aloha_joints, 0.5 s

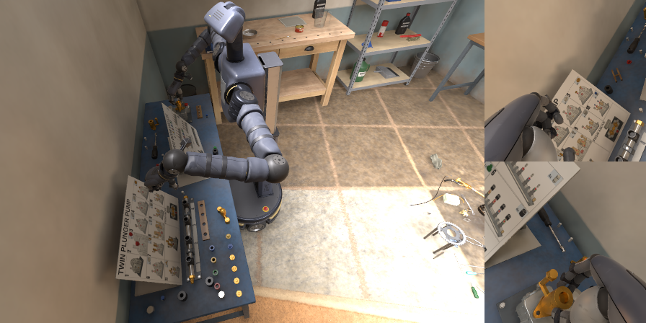R joints 41 94 -71 121 84 -27 -7, 390 -356 942, -3 4 -100, 84 54 -1, 25, tips 15 27 124, 24 67 125, 6 66 125, -10 43 56, -22 42 51. L joints 111 99 -94 109 104 -71 -19, 420 460 1153, 0 0 -100, -88 48 0, 23, tips 17 -21 106, 16 -73 108, 6 -44 74, -10 -40 66, -21 -39 60. Torso joints 772. Base. Camera 220 984 1860, -11 -62 -77, -98 22 -4
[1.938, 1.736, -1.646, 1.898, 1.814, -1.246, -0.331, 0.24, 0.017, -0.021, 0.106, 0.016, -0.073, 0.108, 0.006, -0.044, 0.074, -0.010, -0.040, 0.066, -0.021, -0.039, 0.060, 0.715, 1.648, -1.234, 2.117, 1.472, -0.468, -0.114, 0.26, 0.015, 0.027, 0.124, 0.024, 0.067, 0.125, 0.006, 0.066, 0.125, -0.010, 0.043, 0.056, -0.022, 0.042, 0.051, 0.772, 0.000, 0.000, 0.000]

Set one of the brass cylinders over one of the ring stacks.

[1.938, 1.736, -1.645, 1.898, 1.814, -1.246, -0.330, 0.24, 0.017, -0.021, 0.106, 0.016, -0.073, 0.108, 0.006, -0.044, 0.074, -0.010, -0.040, 0.066, -0.021, -0.039, 0.060, 0.711, 1.649, -1.237, 2.120, 1.449, -0.456, -0.081, 0.33, 0.015, 0.022, 0.124, 0.024, 0.070, 0.126, 0.006, 0.070, 0.125, -0.010, 0.043, 0.055, -0.021, 0.041, 0.051, 0.771, 0.000, 0.000, 0.001]
